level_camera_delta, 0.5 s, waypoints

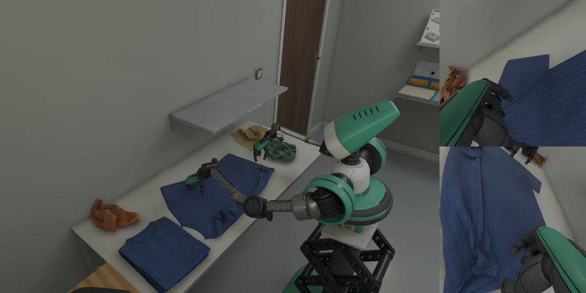R 231 1097 1604, 1 100 0, -93 1 -37, 25, tips 15 19 124, 15 75 125, 6 44 74, -10 40 66, -22 40 60. L -158 1099 1312, 0 100 0, 91 0 -42, 55, tips 15 2 124, 15 -92 126, 6 -44 74, -10 -40 66, -21 -39 60. Base. Camera 1170, -1 53 85, 100 2 0

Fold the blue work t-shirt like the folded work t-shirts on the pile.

R485524530500502500496t500502500i500498500m500500501r500500501l501499500 L498509499500500500471t500483500i500516499m500500500r500500500l500500500 B500500500
